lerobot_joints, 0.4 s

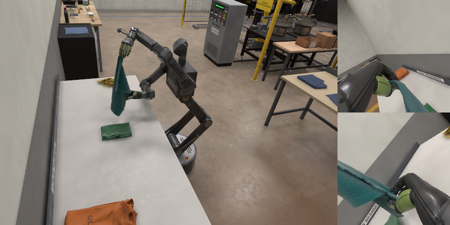R joints 45 7 -76 107 138 89 -17, 515 73 1010, 81 58 0, 58 -81 -1, 21, tips 15 29 124, 21 65 125, 4 64 125, -13 65 122, -28 67 109. L joints 142 -5 -111 47 69 -114 92, 545 117 1387, 41 37 -83, -30 -81 -50, 0, tips 14 -43 123, 22 -58 125, 4 -58 125, -12 -52 122, -27 -54 109. Torso joints 385. Base. Camera 802 1637 2001, -32 -75 -58, -94 34 8
{"right_j1.pos": 45.2, "right_j2.pos": 7.0, "right_j3.pos": -75.8, "right_j4.pos": 107.4, "right_j5.pos": 138.3, "right_j6.pos": 89.3, "right_j7.pos": -17.0, "right_grip.pos": 22, "right_thumb_x.pos": 14.9, "right_thumb_y.pos": 28.5, "right_thumb_z.pos": 124.1, "right_index_x.pos": 20.7, "right_index_y.pos": 64.6, "right_index_z.pos": 125.0, "right_middle_x.pos": 4.2, "right_middle_y.pos": 64.1, "right_middle_z.pos": 125.2, "right_ring_x.pos": -12.5, "right_ring_y.pos": 64.6, "right_ring_z.pos": 121.7, "right_little_x.pos": -27.7, "right_little_y.pos": 66.8, "right_little_z.pos": 109.3, "left_j1.pos": 141.6, "left_j2.pos": -4.8, "left_j3.pos": -110.5, "left_j4.pos": 47.5, "left_j5.pos": 69.4, "left_j6.pos": -113.7, "left_j7.pos": 91.8, "left_grip.pos": 0, "left_thumb_x.pos": 13.9, "left_thumb_y.pos": -42.6, "left_thumb_z.pos": 122.6, "left_index_x.pos": 21.5, "left_index_y.pos": -57.7, "left_index_z.pos": 125.4, "left_middle_x.pos": 4.1, "left_middle_y.pos": -57.6, "left_middle_z.pos": 125.3, "left_ring_x.pos": -12.4, "left_ring_y.pos": -51.5, "left_ring_z.pos": 121.9, "left_little_x.pos": -27.2, "left_little_y.pos": -54.0, "left_little_z.pos": 108.7, "t1.pos": 385.0, "forward.pos": 0.0, "left.pos": 0.0, "turn_left.pos": 0.0}

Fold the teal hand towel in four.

{"right_j1.pos": 44.6, "right_j2.pos": 7.9, "right_j3.pos": -76.0, "right_j4.pos": 108.8, "right_j5.pos": 137.9, "right_j6.pos": 89.7, "right_j7.pos": -17.1, "right_grip.pos": 16, "right_thumb_x.pos": 15.3, "right_thumb_y.pos": 32.0, "right_thumb_z.pos": 123.8, "right_index_x.pos": 20.7, "right_index_y.pos": 64.4, "right_index_z.pos": 125.1, "right_middle_x.pos": 4.3, "right_middle_y.pos": 63.1, "right_middle_z.pos": 125.2, "right_ring_x.pos": -12.5, "right_ring_y.pos": 60.1, "right_ring_z.pos": 121.7, "right_little_x.pos": -27.7, "right_little_y.pos": 62.3, "right_little_z.pos": 109.3, "left_j1.pos": 141.6, "left_j2.pos": -4.8, "left_j3.pos": -110.5, "left_j4.pos": 47.5, "left_j5.pos": 69.4, "left_j6.pos": -113.7, "left_j7.pos": 91.8, "left_grip.pos": 0, "left_thumb_x.pos": 17.4, "left_thumb_y.pos": -59.9, "left_thumb_z.pos": 115.1, "left_index_x.pos": 20.3, "left_index_y.pos": -45.5, "left_index_z.pos": 120.8, "left_middle_x.pos": 4.5, "left_middle_y.pos": -50.7, "left_middle_z.pos": 122.2, "left_ring_x.pos": -12.4, "left_ring_y.pos": -51.9, "left_ring_z.pos": 122.0, "left_little_x.pos": -27.2, "left_little_y.pos": -53.9, "left_little_z.pos": 108.7, "t1.pos": 385.0, "forward.pos": 0.1, "left.pos": -0.2, "turn_left.pos": 0.0}
